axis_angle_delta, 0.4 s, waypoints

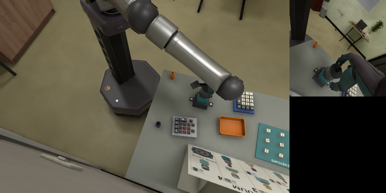R 624 105 157, 0 0 -100, -73 68 0, 63, tips 15 8 124, 24 86 125, 6 86 125, -10 40 66, -22 39 60. Base. Camera 803 -312 891, -39 21 -89, 60 80 -7

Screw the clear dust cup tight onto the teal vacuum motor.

position: -0.3 0.0 -0.3; rotation: -0.06 0.07 1.00 13.8; gripper: 4.9; thumb: 0.0 0.7 0.0; index: 0.0 -0.8 0.0; middle: 0.0 -0.8 0.0; ring: 0.0 0.0 -0.2; little: 0.0 0.0 0.0
base: 0.0 0.0 0.0
